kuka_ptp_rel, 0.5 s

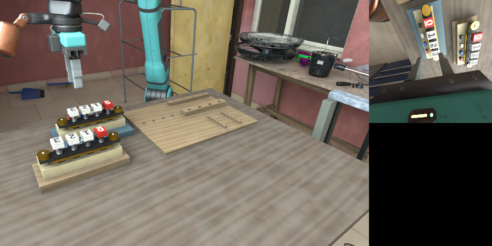R joints 62 12 84 0 83 43, 395 -643 168, 0 0 -100, 97 -26 0, 40. Camera 1017 -971 402, -55 69 -47, 77 64 5

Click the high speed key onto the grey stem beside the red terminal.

PTP_REL {A1 0.02, A2 -3.96, A3 2.00, A4 0.00, A5 2.03, A6 -0.03}
